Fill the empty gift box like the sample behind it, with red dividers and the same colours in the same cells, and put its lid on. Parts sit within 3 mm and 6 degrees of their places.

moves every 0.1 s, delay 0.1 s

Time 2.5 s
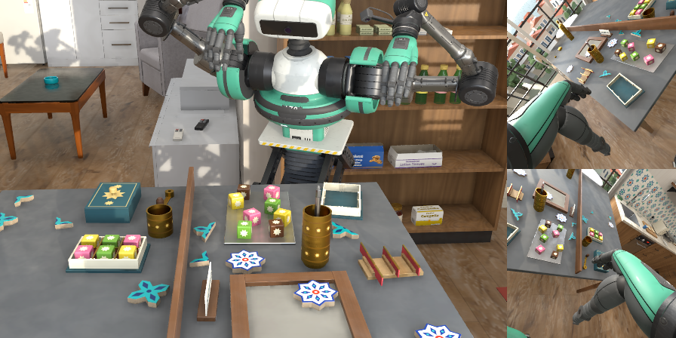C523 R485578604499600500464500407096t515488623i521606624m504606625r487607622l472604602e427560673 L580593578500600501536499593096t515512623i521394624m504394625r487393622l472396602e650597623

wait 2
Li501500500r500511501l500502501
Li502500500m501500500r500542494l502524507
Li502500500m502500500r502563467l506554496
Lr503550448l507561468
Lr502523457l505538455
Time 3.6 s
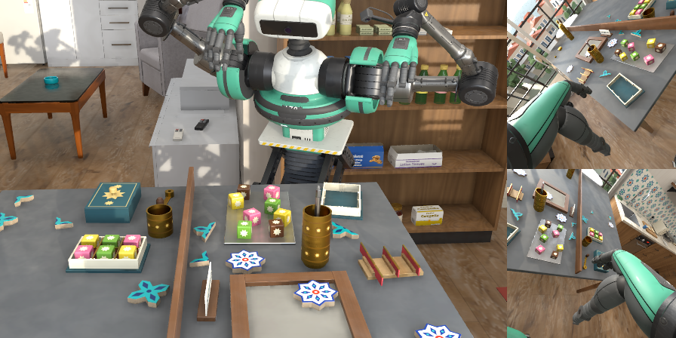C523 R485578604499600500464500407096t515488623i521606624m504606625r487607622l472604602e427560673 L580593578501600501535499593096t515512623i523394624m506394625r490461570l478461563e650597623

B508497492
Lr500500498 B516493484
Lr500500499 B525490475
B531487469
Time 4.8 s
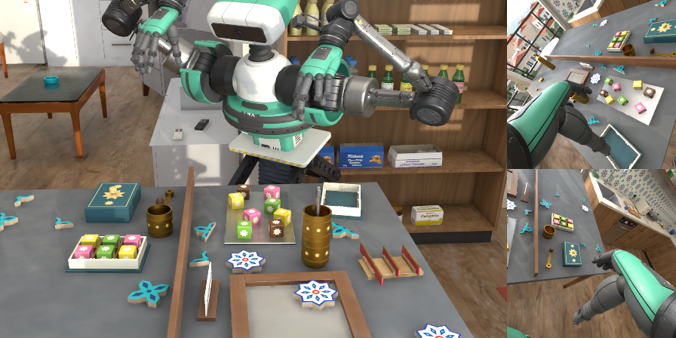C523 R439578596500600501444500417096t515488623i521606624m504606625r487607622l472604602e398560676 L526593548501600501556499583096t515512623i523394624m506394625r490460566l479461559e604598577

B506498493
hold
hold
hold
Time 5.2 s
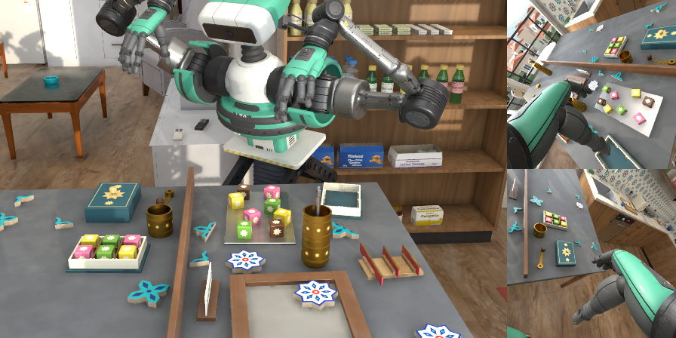C523 R435578596500600500443500418096t515488623i521606624m504606625r487607622l472604602e396560676 L522593547501600501557499582096t515512623i523394624m506394625r490460566l479461559e601597574

hold
hold
hold
hold
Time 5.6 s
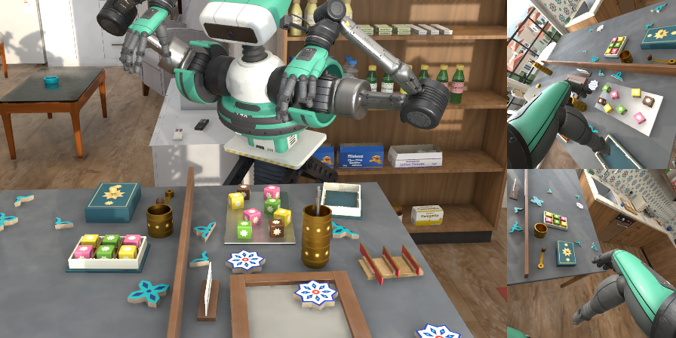C523 R436578596500600500443500418096t515488623i521606624m504606625r487607622l472604602e397560676 L522593547501600501557499582096t515512623i523394624m506394625r490460566l479461559e601598575

L503493496500501500500t500497501i501506501m500503500
L505487490500504500500t500492501i501511501m500508500
L511488476500509500500t500488501i500514501m500512500
L518495462500513500500t500488500i500512500m500512500
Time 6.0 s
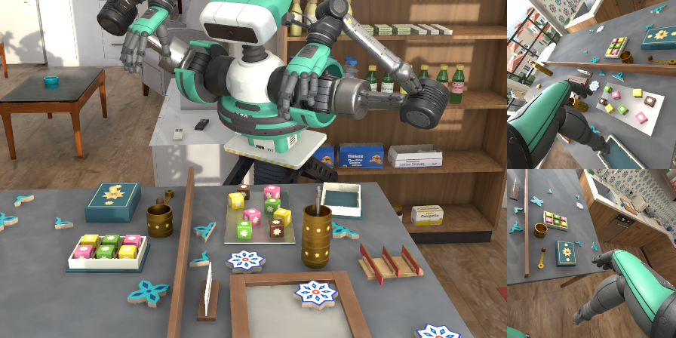C523 R436578596500600500443500418096t515488623i521606624m504606625r487607622l472604602e397560676 L524589544501600501560499580090t515507624i524404626m506399625r490460566l479461559e601597574

L524499452500516500500t500489500i500511500m500512500
L526500449499517500500t500488500i500511500m500512500
L526500448499518500500t500486500i500512500m500512500
L525500449499518500500t500488500i500512500m500512500
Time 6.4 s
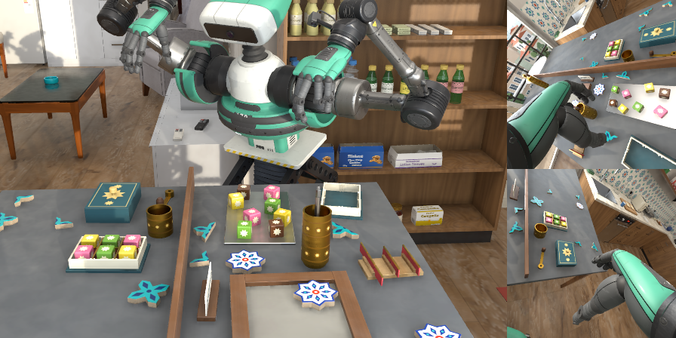C523 R436578596500600500443500418096t515488623i521606624m504606625r487607622l472604602e397560676 L533589525501600501577499564060t515492624i524418626m506415625r490460566l479461559e601598573

L525501449499518500500t500489500i500512500m500512500
L525504448499518500500t500491500i500512500m500512500
L524510449499518500500t500491500i500506500m500512500
L523517451499517500500t500490500i500505500m500505500e474494479
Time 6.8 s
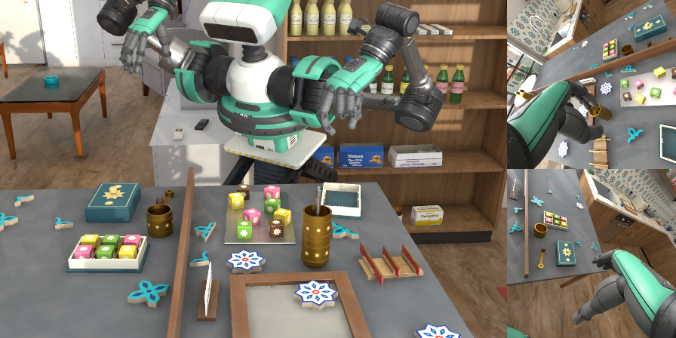C523 R436578596500600500443500418096t515488623i521606624m504606625r487607622l472604602e396560676 L542590506500600501589500545034t515479624i524432626m506429625r490460566l479461559e595597567

L521526456499515499500t500497500m500504500e475493482
L519533461499514499500t500496500
L515542468499512499500t500498499i500502499m500503499
L512549475499509500500t500492498i499504498m500505498r500499498l500500499
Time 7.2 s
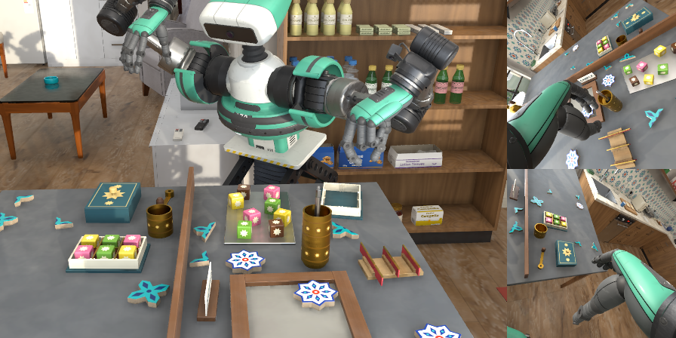C523 R436578596500600500443500418096t515488623i521606624m504606625r487607622l472604602e397560676 L552602486499600501597500522020t515472625i524437626m506436625r490460566l479461559e582595558

L508554483499505499500t500499500i500499500m501500500r500500499l500500501
L505555490499503499500i500498501l500500501
L502552496m500498501r500500501
L501548499
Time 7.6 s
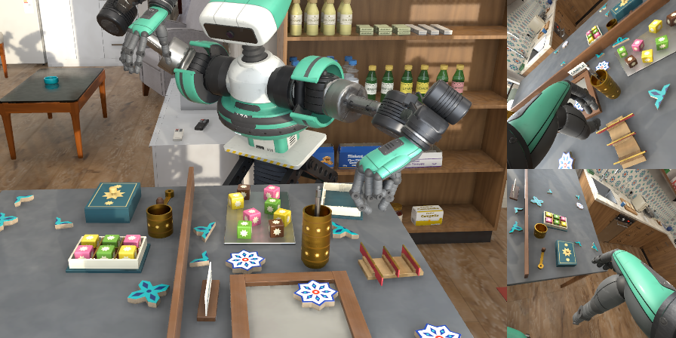C523 R436578596500600500443500418096t515488623i521606624m504606625r487607622l472604602e397560676 L555624480500600500599500515017t515469624i524437625m507437625r490460566l479461560e583602559

L500537500
L500525500
L500512501
L500504501
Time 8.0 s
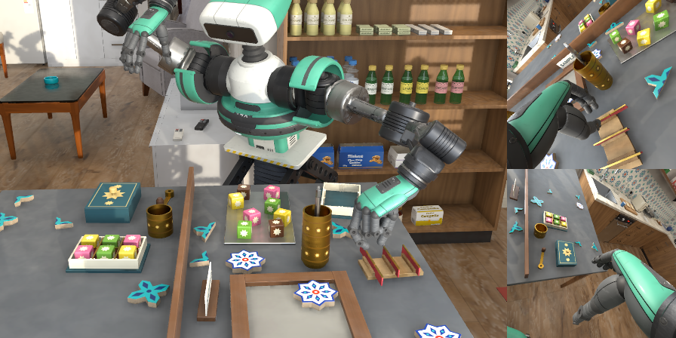C523 R436578596500600500443500418096t515488623i521606624m504606625r487607622l472604602e397560676 L555637480500600500599500515018t515470624i524437626m506437625r490460566l479461560e586606560

hold
hold
hold
L500507499500501501500
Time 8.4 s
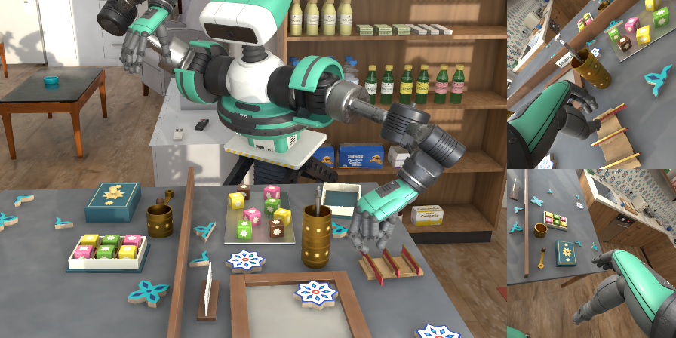C523 R436578596500600500443500418096t515488623i521606624m504606625r487607622l472604602e397560676 L555638480500600500599500515018t515470624i524437626m506437625r490460566l479461560e586606561

L500515498
L500519498
L500517499
L500510500
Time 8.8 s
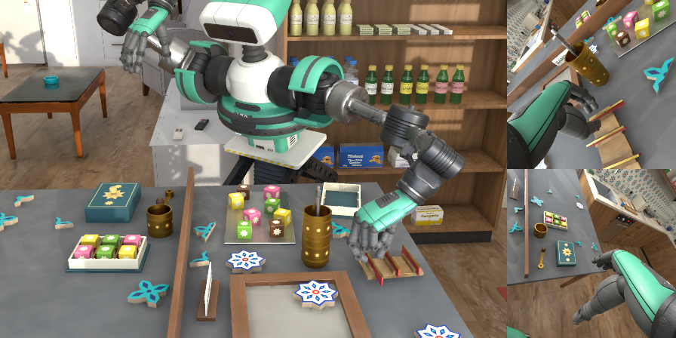C523 R436578596500600500443500418096t515488623i521606624m504606625r487607622l472604602e397560676 L555644479499600500599501514018t515470624i524437626m506437625r490460566l479461560e586608561

hold
hold
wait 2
Lt500495500i500506500m500505500
hold
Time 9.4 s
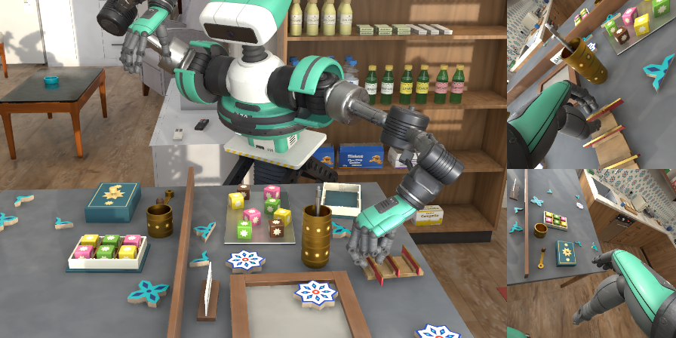C523 R436578596500600500443500418096t515488623i521606624m504606625r487607622l472604602e397560676 L555646479499600500599501514016t515469624i524438626m506438625r490460566l479461560e586608561

Lt500495500i500506500m500505500
Lt500496500i500507500m500505500
Lt500496500i500506500m500505500
Lt500496500i500506499m500505500
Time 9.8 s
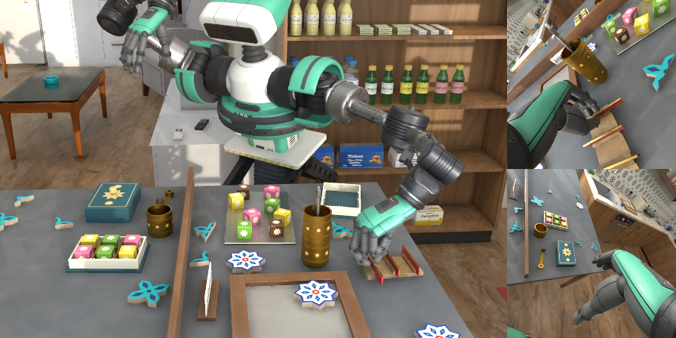C523 R436578596500600500443500418096t515488623i521606624m504606625r487607622l472604602e397560676 L555646479499600500599501514004t515464624i524445626m506444625r490460566l479461560e586608561

Lt500496500m500505500
Lt500498499m500501499
Lt500493497i499504498m500502498r500500498l500500498
Lt501489496i498506498m500503498r500500497l501500497
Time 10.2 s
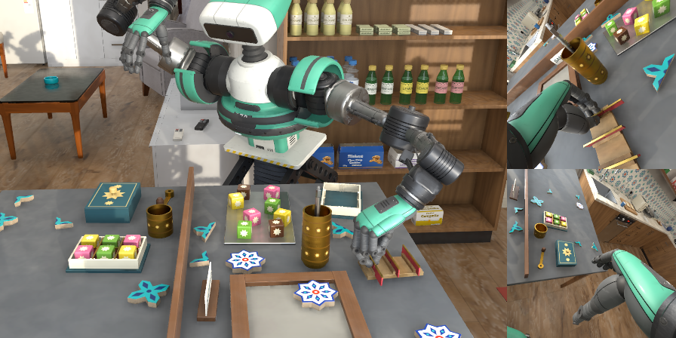C523 R436578596500600500443500418096t515488623i521606624m504606625r487607622l472604602e397560676 L555646479499600500599501514000t515462625i524448626m506447625r490460566l479461560e586608561

Lt501489496i498506498m500504498
Li498507498r500500497l501499497
Lr500500497
Ll500500498
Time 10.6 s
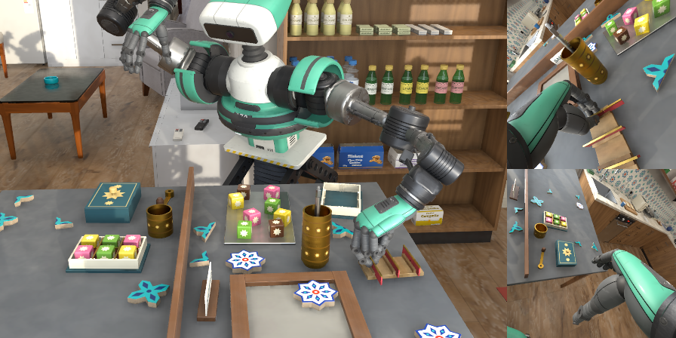C523 R436578596500600500443500418096t515488623i521606624m504606625r487607622l472604602e397560676 L555646479499600500599501514000t515461624i524448626m507447625r490460562l479460556e586608561

Lm499504498r500500497l500500498
hold
L500493501r500499497l500499498e501493499
L500483502e501492500
L500475513500502500500
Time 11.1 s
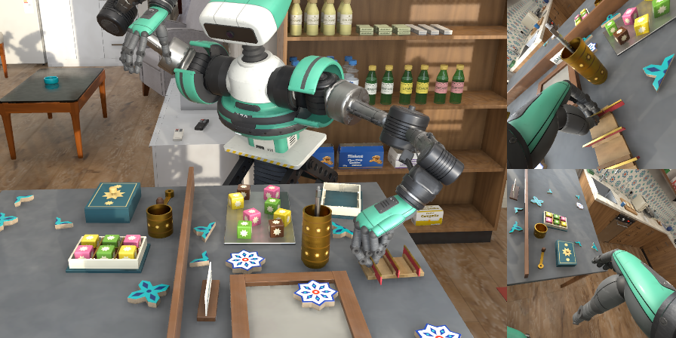C523 R436578596500600500443500418096t515488623i521606624m504606625r487607622l472604602e397560676 L555645479499600500599501514000t515461624i524449626m506447625r490460559l479460553e587608561

L498475530500504500500t502489497r500499498l500499498
L498481546500506500500
L498489556500507500500
L497494561501507500500t502489496r499498499
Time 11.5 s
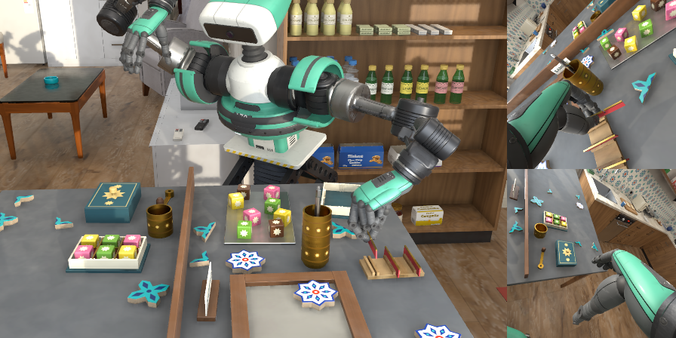C523 R436578596500600501443500418096t515488623i521606624m504606625r487607622l472604602e397560676 L554636490500600499600500510000t515461624i524449626m506447625r490458557l478459551e596604568

L496496562501508500500
L496497562501508501500
L496497562501508501500e523486545
L497497562501508501500e519490544
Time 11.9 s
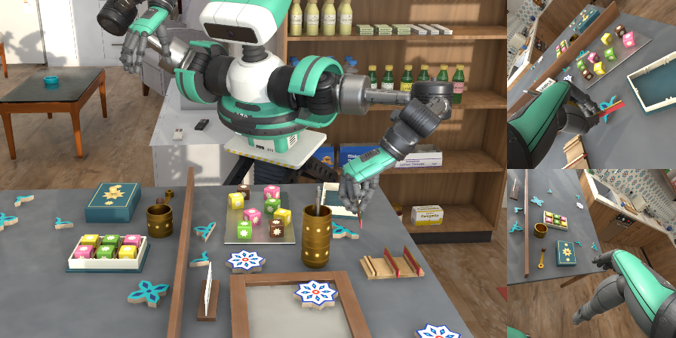C523 R436578596500600501443500418096t515488623i521606624m504606625r487607622l472604602e397560676 L553634514500600499600500499000t515461624i524449626m506447625r490457556l478458551e609597586

L497497561501508501500
L497498559501507500500
L497498556501507500500
L497504542501505500500
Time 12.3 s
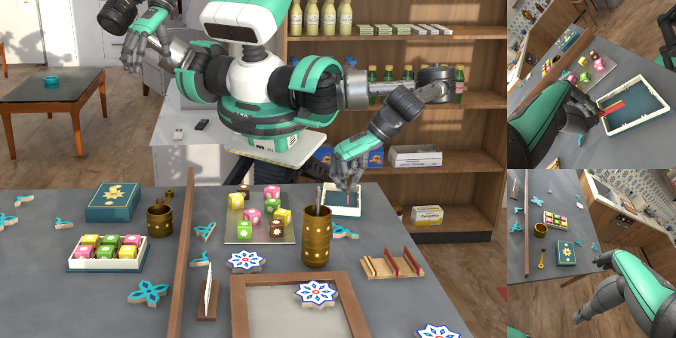C523 R436578596500600501443500418096t515488623i521606624m504606625r487607622l472604602e397560676 L551633539500600499599500489000t515461624i524449626m506447625r490457556l478458551e616592604

L498512524501503500500
L499513510
hold
hold
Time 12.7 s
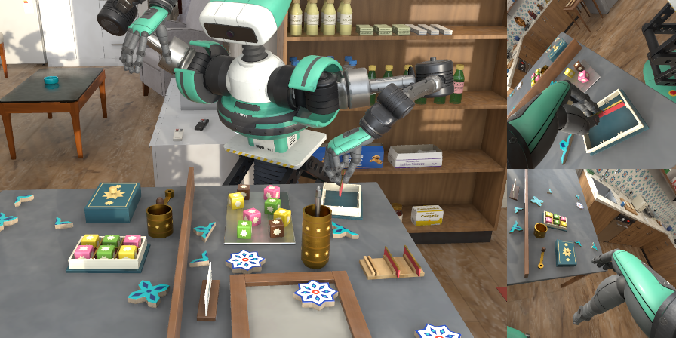C523 R436578596500600500443500418096t515488623i521606624m504606625r487607622l472604602e397560676 L550636551500600500599500484000t515461624i524449626m506447625r490457556l478458551e617591614

hold
Ll501501501
hold
hold
